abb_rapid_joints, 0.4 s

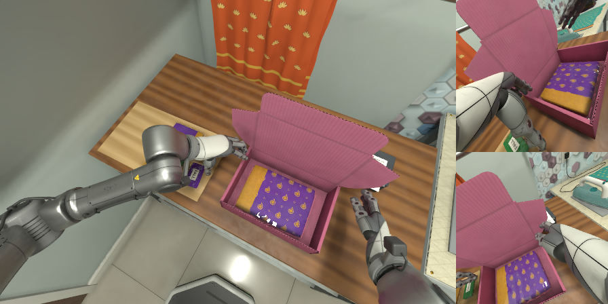R joints 27 47 -48 130 21 -70 128, 575 -105 206, 18 76 -63, 80 -48 -35, 39, tips 30 105 101, 29 154 104, 5 166 110, -19 157 105. L joints 20 42 -32 116 42 -59 15, 599 183 118, 5 -16 -99, -81 57 -13, 104, tips 9 9 133, 25 -112 135, 6 -113 135, -11 -113 131. Torso joints 798. Base. Camera 385 37 729, 37 24 -90, 47 -88 -4
T_ROB_R: MoveAbsJ [27.0,46.8,-47.9,130.3,21.5,-70.4,127.9], vmax, fine, tool0;
T_ROB_R: g_MoveTo 39.5;
T_ROB_R: Set_thumb [30.4,104.5,101.2];
T_ROB_R: Set_index [29.3,154.5,104.3];
T_ROB_R: Set_middle [5.0,165.9,110.1];
T_ROB_R: Set_ring [-19.0,156.5,105.2];
T_ROB_L: MoveAbsJ [20.0,41.6,-32.2,115.7,42.1,-59.3,15.3], vmax, fine, tool0;
T_ROB_L: g_MoveTo 103.7;
T_ROB_L: Set_thumb [8.9,9.3,133.0];
T_ROB_L: Set_index [24.9,-112.4,134.9];
T_ROB_L: Set_middle [6.5,-112.8,135.3];
T_ROB_L: Set_ring [-11.3,-113.2,131.3];
Set_torso [798.3];
Set_base [0.0,0.0,0.0];

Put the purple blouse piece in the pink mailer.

T_ROB_R: MoveAbsJ [23.2,57.5,-47.2,130.6,20.7,-53.3,113.6], vmax, fine, tool0;
T_ROB_R: g_MoveTo 39.3;
T_ROB_R: Set_ring [-18.8,155.8,105.6];
T_ROB_L: MoveAbsJ [15.1,41.3,-28.1,116.5,30.1,-66.0,28.2], vmax, fine, tool0;
T_ROB_L: Set_thumb [8.9,10.3,133.0];
T_ROB_L: Set_middle [6.5,-112.6,135.3];
Set_base [-0.1,-0.1,0.0];
